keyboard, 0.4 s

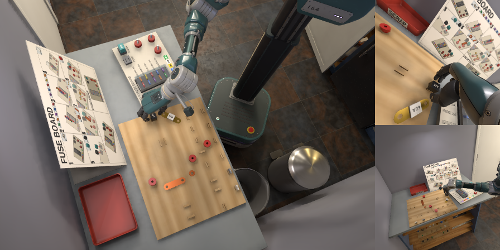R -43 1004 363, -5 100 -2, -93 -5 -37, 36, tips 15 21 124, 24 72 125, 6 73 125, -10 40 66, -21 39 59. Base. Camera 1045, 8 95 31, 100 -8 0

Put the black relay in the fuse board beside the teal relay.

> d1 f1 x4 thumb 0 3 0 index 0 -3 0 middle 0 -3 0
